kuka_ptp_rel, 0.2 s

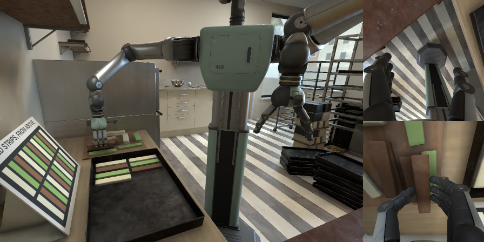R joints 84 109 -120 94 -54 -1 36, 193 -664 67, -1 -1 -100, 77 63 -2, 29, tips 0 -25 144, 23 22 146, 0 21 146, -23 21 147. L joints 126 38 -125 140 -62 10 -84, 359 174 276, 0 0 -100, 0 -100 0, 126, tips 0 76 145, 23 -74 147, 0 -74 147, -23 -74 147. Torso joints 837. Base. Camera 1014 14 472, -93 -25 -27, -27 96 2

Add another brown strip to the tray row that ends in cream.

R: PTP_REL {A1 0.12, A2 -3.66, A3 1.78, A4 4.88, A5 -3.24, A6 -4.09, A7 8.44}
R: GRIP(13.6)
L: PTP_REL {A1 0.01, A2 -0.08, A3 0.06, A4 0.03, A5 0.00, A6 0.02, A7 0.13}
